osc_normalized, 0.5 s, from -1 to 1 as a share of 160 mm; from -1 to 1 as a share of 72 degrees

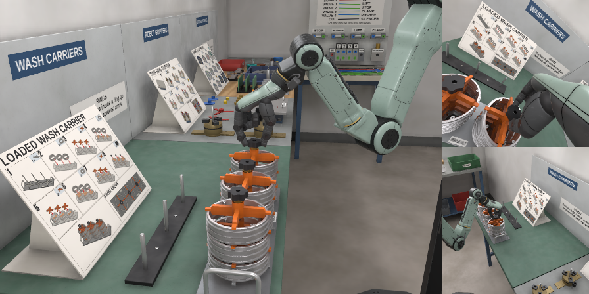R 531 190 190, 0 0 -100, 99 -17 0, 15, tips 10 32 148, 20 78 150, 8 54 76, -14 51 67. Base. Camera 449 1183 543, 16 -92 -35, -99 -16 -2

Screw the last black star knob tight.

[0.001, -0.004, 0.008, 0.000, 0.000, 0.000, 0.69, -0.126, -0.211, 0.065, -0.030, 0.172, 0.060, 0.000, 0.000, 0.000, 0.000, 0.000, 0.000, 0.000, 0.000, 0.000]
